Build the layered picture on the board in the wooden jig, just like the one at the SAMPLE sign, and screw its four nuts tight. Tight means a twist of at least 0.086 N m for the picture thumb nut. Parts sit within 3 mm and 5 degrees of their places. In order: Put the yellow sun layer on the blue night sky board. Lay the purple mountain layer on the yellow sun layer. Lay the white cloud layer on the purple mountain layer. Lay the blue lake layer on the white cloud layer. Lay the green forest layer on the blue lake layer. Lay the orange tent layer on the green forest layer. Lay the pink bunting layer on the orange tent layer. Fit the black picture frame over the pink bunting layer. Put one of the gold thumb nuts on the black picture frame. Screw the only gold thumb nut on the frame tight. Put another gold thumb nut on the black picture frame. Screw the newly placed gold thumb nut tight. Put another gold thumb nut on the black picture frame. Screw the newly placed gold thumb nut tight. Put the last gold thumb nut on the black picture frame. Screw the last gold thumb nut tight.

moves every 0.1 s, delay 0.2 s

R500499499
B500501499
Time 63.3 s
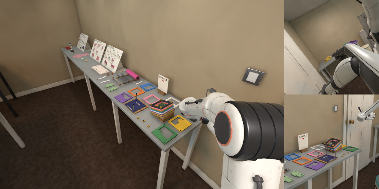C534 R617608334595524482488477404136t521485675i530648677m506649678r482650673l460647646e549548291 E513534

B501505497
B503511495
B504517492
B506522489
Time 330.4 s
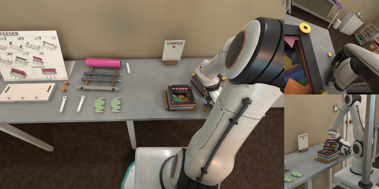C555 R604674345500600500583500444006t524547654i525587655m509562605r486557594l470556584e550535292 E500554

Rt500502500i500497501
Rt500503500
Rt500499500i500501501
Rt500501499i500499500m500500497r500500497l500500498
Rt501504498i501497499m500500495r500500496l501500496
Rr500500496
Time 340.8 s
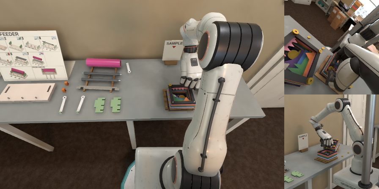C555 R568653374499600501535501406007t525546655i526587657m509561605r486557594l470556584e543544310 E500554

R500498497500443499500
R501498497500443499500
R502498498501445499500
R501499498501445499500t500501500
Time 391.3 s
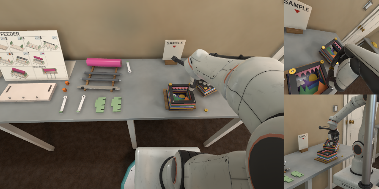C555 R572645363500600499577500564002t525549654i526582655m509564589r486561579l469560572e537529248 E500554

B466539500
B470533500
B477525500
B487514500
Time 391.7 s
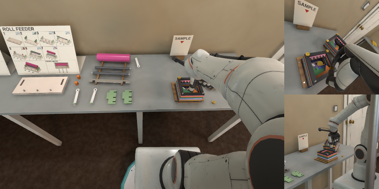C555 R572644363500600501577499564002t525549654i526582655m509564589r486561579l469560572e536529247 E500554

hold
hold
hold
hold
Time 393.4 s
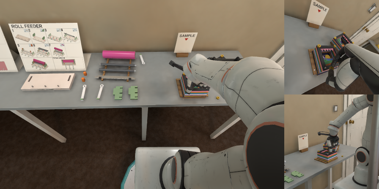C555 R569649364500600500570501571002t525549654i526582655m509564589r486561579l469560572e538529251 E500554

hold
hold
R501500500
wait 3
R494502505
R489505510501501499500
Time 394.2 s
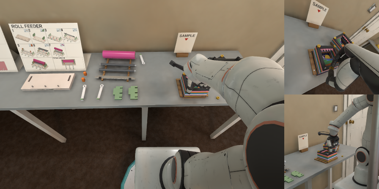C555 R569649365500600500570500571002t525549654i526582655m509564589r486561579l469560572e538529252 E500554

R491507508
R496506504
R499505502
R501504501
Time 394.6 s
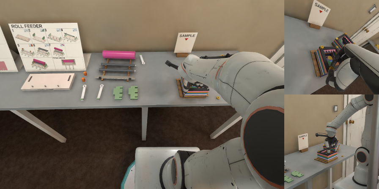C555 R566652367501600500571499570002t525549654i526582655m509564589r486561579l469560572e539529256 E500554

hold
hold
hold
R500501500
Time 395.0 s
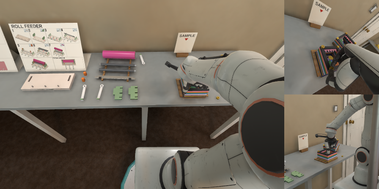C555 R566653368501600500571499570002t525549654i526582655m509564589r486561579l469560572e539529257 E500554

R500503500
R500503499
hold
hold
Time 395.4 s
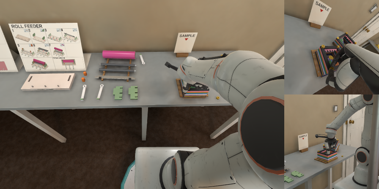C555 R566654368501600501571499570002t524549654i526582655m509564589r486561579l469560572e539529258 E500554

R500500500500514501500t501509497i501492496m500500501r500500501l501499501
R499499500500529501500t501512496i502489495
R499499500500539500500
R499500500499545500500i502488494r500501499
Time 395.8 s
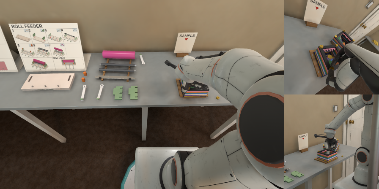C555 R566654368500600501584500554002t525550654i526582655m509564589r486561580l469559573e539529262 E500554

R499500501499551500500m500500499
R499500502499555500500l500501499
R499501502499556501500
R500501502499557501500
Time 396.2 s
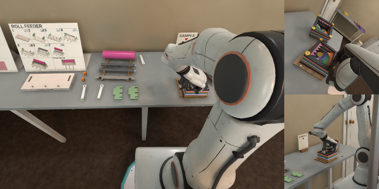C555 R566653368501600502595500470001t524550654i526582656m509564589r486561580l469559572e537532283 E500554

R500501502499556501500
R501501502500557502500
R501501502500557502500
R502501502500556502500
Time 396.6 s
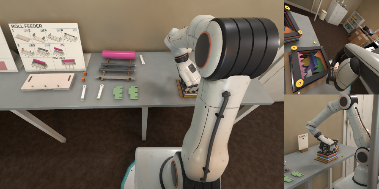C555 R566653368501600501538500408001t524551654i526582656m509564589r486561579l469560572e541540303 E500554

R502501502500557501500
R502501501501556501500t501509496i502489494
R502501501501551502500t501504499i501495498
R502501500502543502500t500499500i500500501
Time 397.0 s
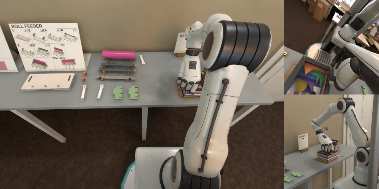C555 R565653368502600500464500407001t525551654i526582656m509564589r486561579l469560572e550545310 E500554

R501501500502526501500i500501500
R501500499t500498500i500502500
R500499499501501501500t500498500i500502500
Rt500498500
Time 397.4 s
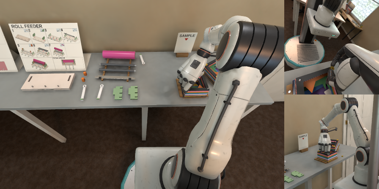C555 R566654368501600500429501429004t524549655i526585656m509564589r486561579l469560572e555544308 E500554

hold
Rm500499505r500499502l500499502
Ri499501500m500498510r500497508l501497507
Rm500498512r500498506l501498505
Rm499500509r500498509l501498507
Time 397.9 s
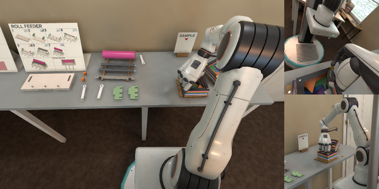C555 R566654368500600500429500429006t524547655i525586656m509562594r486560583l469558575e555544308 E500554

Rm499500506r500498507l501499506
Rr500498505l501499505
Rm500500502r500500503
R499498499500494500500m500501502l500500502
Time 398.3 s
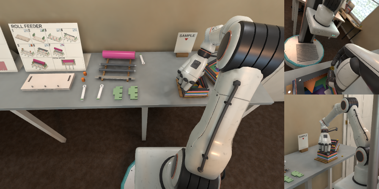C555 R566654368500600500429500429006t524547655i525587656m509561604r486557592l470556583e555544308 E500554

R498496499500479500500
R497496500500463500500
R497498499500451499500
R498499498499445498500
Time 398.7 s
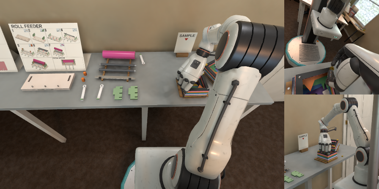C555 R565653368499600501454501411006t524547655i525587656m509562605r486557594l469556585e552545309 E500554

R499499498499443498500
R499499498499443498500
R499498497499443498500
R500498497499443498500
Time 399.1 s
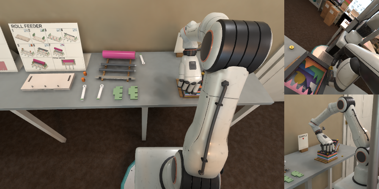C555 R565653368499600501527501404006t524547655i525587656m509562605r486557594l469556585e542541304 E500554

R501498497500443499500
R502498498500443499500
R502498498500444499500
R501499498501445499500
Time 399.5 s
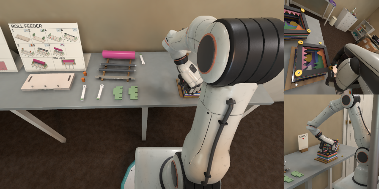C555 R565653367499600500595501469006t524547655i525587656m509562605r486557594l469556585e537532286 E500554

R501499498501448499500t501504499i501496499m500500499r500500498l501500498
R502499498501453499500t500504500i500496500m500500501r500499500l501500500
R502499499501459500500t500504500i501495500m500500501
R501499500502468500500t500503500i500501500r500500501
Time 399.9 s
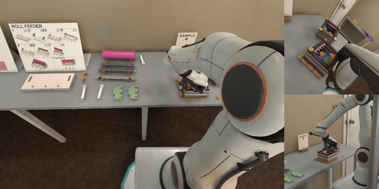C555 R566653367500600499589500546002t525550654i525585656m509561605r486557593l470556584e539529264 E500554

R501498500502483500500t500501499i500497499m500501499r500501499l500500499
R501499499502495500500t501505496i501493496m500500496r500500496l500500496
Rt500502498i501495498m500499495
Rt500501500m500500495r500500496l500500496
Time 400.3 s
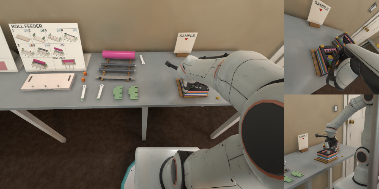C555 R567653367500600500571500571000t525552653i526583656m509562604r486557592l470556583e538529256 E500554

R500499500500500500500r499501497l500501498
Rt500502500i500498500
R500500499500509500500
R499501499500523500500i500497499
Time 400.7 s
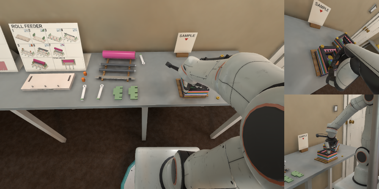C555 R567652367501600500571499571000t525551654i526582656m509562599r486557588l469557579e538529256 E500554

R499501499500535500500t500503499i500497499
R498501499500542500500
R498501499499549500500
R498502500499554501500
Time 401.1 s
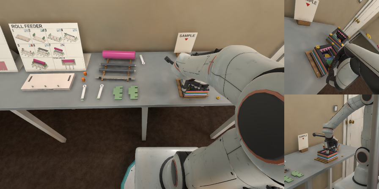C555 R566652367500600502595499530000t524552654i526582656m509562599r486557588l469557579e539529267 E500554

R498502501499555501500t501504499i501496499r500501500
R498502501499556501500
R498502501499557501500t501505498i501495498m500500498r500501498l501500499
R499502501499557501500t501506497i501494497l501500498
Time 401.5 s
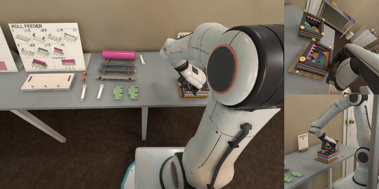C555 R565652367501600502586500449000t524552654i526582656m509562599r486558588l469557579e537534290 E500554

R500503502499557502500t501507497m500501497r500501497
R500503502500557502500i501493497l500501498
R501502501500556502500t501508497i501492497m500501497r500501498l500501498
R501502501500557502500r500501498
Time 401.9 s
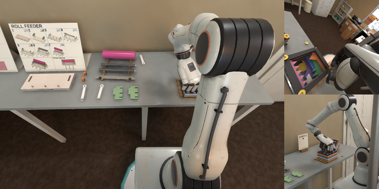C555 R564652367501600501526500404000t525552654i526582656m509562596r486559585l470557577e544542307 E500554

R501502500501553502500t501505498i501495498m500500499r500500499
R501502500501547502500t500501500i500499500m500500502r500500501l500500501
R501502499501534502500t500499500i500501500
R500502498501516501500t500498500i500502500r500500501
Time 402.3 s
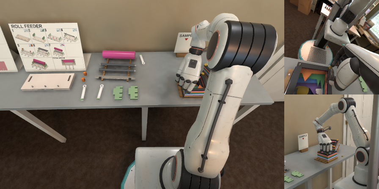C555 R564652368501600500440501420000t525551654i526582656m509563594r486559584l469558576e553544309 E500554

R500501498501496501500t501497500i500503500
R500501498501477501500t501497500i500503500
R500501499500461500500
R499499499500450499500m500499503r500499502l500499502
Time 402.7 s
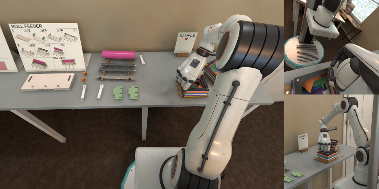C555 R564653368500600501442501419004t525548654i526585656m509563596r486559585l469558577e553544308 E500554

R499499498499445499500t499499500i499501500m500499506r500500503l501498504
R500499497499443499500t499499501m500499507r500500503l501498504
R500499497499443499500m500499505r500500503l501498504
R501499498499443498500m500500503r500500503l500500503
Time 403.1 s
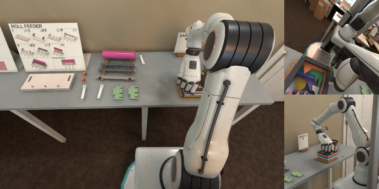C555 R564653367499600501518501402006t525547654i525587656m509562601r486559588l469556581e544542306 E500554

R501499498500443498500m500501502r500500503l500500503
R501498498500443499500r500500503
R502498498500443499500r500499502l501500501
R502498498501443499500
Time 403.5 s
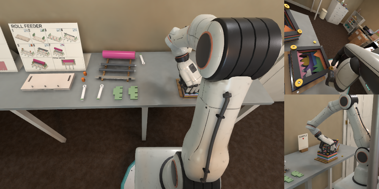C555 R565653367499600500581501441007t524546655i525587656m509562604r486559591l469556584e538534291 E500554

R502498499501445499500t500501500r500499501
R502498499501448499500t501505498i501496498m500500499r500500499l500500498
R501499499501453499500t500504500i500496500m499500501r500499501l500500501
R501499500501460499500t500504500l500500501
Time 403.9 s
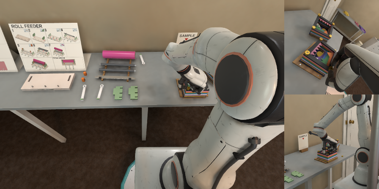C555 R566653367500600499595501532005t525548654i525586656m509562604r486557593l470556584e539529268 E500554

R502499500502470500500t499498501i500497501
R502499500502484500500t500501499i501498499m500500499r500500499l500500499
R501499499501500500500m500500497r500501497l501500497
R499500499501517500500t500504498i500497498m500500496r500501496l501500496
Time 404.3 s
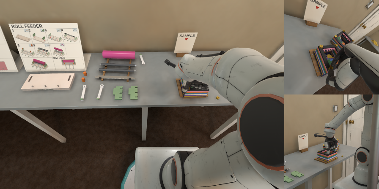C555 R567653367500600499572500570002t524549655i525583657m509562605r486557594l470556585e539529257 E500554

R499500499501530500500t500503499i500497499m500500496l500501497
R498500499500540500500r499501498l500501498
R498501499500546500500r499501498
R498501500499551500500m500500499
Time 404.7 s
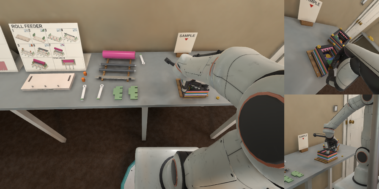C555 R566652367500600501590499544000t524551654i526582656m509562600r486558590l470556581e539529265 E500554

R498501500499555501500t501503499i500497499
R498502501499557501500t501504499m500500499r500500499l501500499
R498502501499558501500i500496499m500500499r500500498
R498502501499557501500t501505498m500500498l500500498
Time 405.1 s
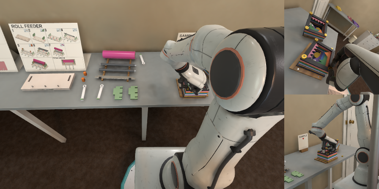C555 R565652367501600502590500456000t524551654i526582656m509562599r486558588l470557580e537533288 E500554

R499502501499556502500t501506498i501495498r500501498
R500503502500557502500t501506497i501494497m500501498r500501498l500500498
R500503502500557502500
R501503501500556502500t501508497m500500498r500501498l501501498
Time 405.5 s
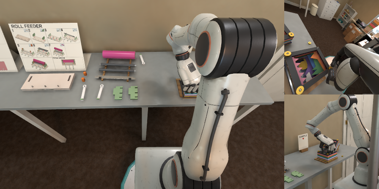C555 R564652367502600501534500406000t524551654i526582656m509562597r486558586l469557578e543542306 E500554

R501502501501556502500t501506498i501495498
R501502500501550502500t500502499i500498499m500499500r500500501l500500501
R501502500501540502500t500499500i500501500m500500501
R501502499501523502500t500499500i500502500
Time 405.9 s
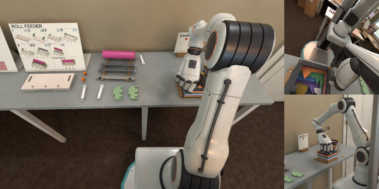C555 R564652368502600500452501412000t525551654i526582655m509562595r486559584l470558576e552545309 E500554

R500501499501508501500t500498501i499503501
R500501499t500497500
hold
Rt500498500i500501500
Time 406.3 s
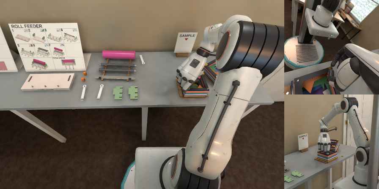C555 R564653368501600499429500430003t524549654i525584656m509562596r486559586l469557578e554544307 E500554

Rm500500502r500499501l500499501
R500499499501491501500i500501500m500499504r500498504l501499503
R500499498501475500500m500500507r500498504l501498504
R500499498500460499500t500500501m500499505r500499504l501499504
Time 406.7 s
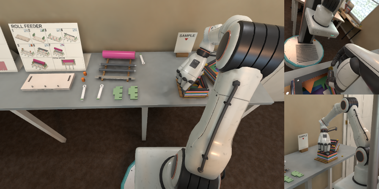C555 R564653368500600500433500426006t524547654i525586656m509562598r486558587l469556579e554544308 E500554

R499499499499449499500m500500503r500500503
R499499499499444499500m500501503r500500503l500500502
R500499498499443499500i500500501l500500502
R501499497499443498500
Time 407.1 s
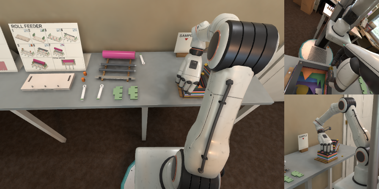C555 R564653368499600501488501401006t524547655i525586656m509561603r486557592l470555583e546543308 E500554

R501499497499442498500
R500498498500444498500
R501498498500444498500
R502498498500443499500
